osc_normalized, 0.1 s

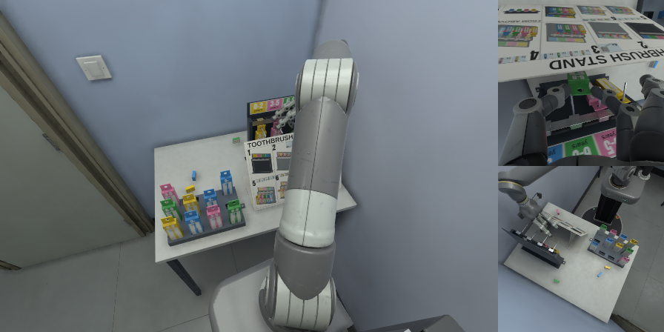R 587 -351 257, 5 23 -97, 23 95 23, 34, tips 0 -30 176, 30 108 169, 0 28 178, -30 108 170. Base. Head -23 49. Camera 11 125 819, 60 -26 -75, -39 -92 0

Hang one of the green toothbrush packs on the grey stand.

[0.009, -0.033, -0.057, -0.010, -0.045, 0.045, 0.74, 0.000, 0.000, 0.000, 0.000, 0.000, 0.000, 0.000, 0.000, 0.000, 0.000, 0.000, 0.000, 0.000, 0.000, 0.000, 0.000, 0.000]
